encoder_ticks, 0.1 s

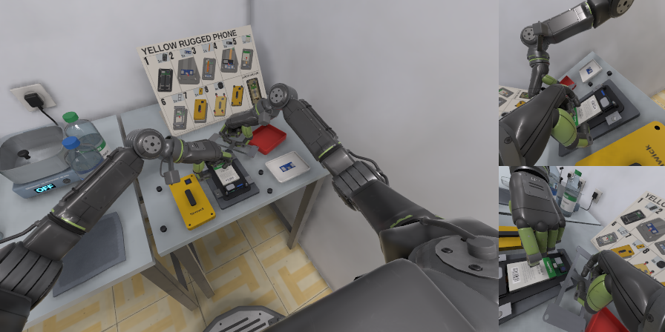R joints 46 28 -25 71 73 -75 -32, 589 -188 43, -6 24 -97, 67 73 14, 1, tips 18 37 106, 18 61 107, 7 45 63, -10 42 56, -22 42 51. L joints 58 11 -62 76 81 -58 -36, 501 -104 43, 2 -21 -98, -10 97 -21, 21, tips 17 -22 107, 17 -72 108, 7 -44 74, -10 -40 66, -21 -39 59. Torso joints 361. Base. Head -23 49. Camera 95 -32 537, 60 -26 -76, -39 -92 0
2574,2371,1769,2853,2879,1192,1685,1,18,37,106,18,61,107,7,45,63,-10,42,56,-22,42,51,2712,2177,1346,2912,2973,1384,1637,21,17,-22,107,17,-72,108,7,-44,74,-10,-40,66,-21,-39,59,361,0,0,2048,1785,2605

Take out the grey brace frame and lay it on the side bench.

2571,2373,1761,2880,2810,1229,1797,0,18,40,104,19,57,105,7,44,63,-10,42,56,-21,41,52,2712,2177,1346,2912,2973,1384,1637,21,17,-22,107,17,-72,107,7,-44,73,-10,-40,66,-21,-39,59,361,0,0,2048,1786,2605
